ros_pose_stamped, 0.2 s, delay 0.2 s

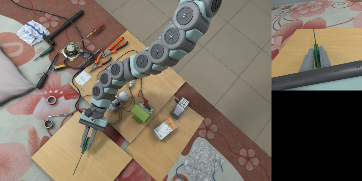R 647 170 75, 74 45 -50, 53 -85 1, 17. Base. Camera 601 297 1013, -29 -19 -94, -77 62 11
pose: {position: {x: 0.6467, y: 0.1702, z: 0.0749}, orientation: {x: -0.832, y: -0.239, z: -0.481, w: 0.135}}
gripper: {position: 0.0167}
base: {forward: 0.0000, left: 0.0000, turn_left: 0.000}

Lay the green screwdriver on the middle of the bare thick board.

pose: {position: {x: 0.6470, y: 0.1715, z: 0.0567}, orientation: {x: -0.833, y: -0.234, z: -0.482, w: 0.136}}
gripper: {position: 0.0015}
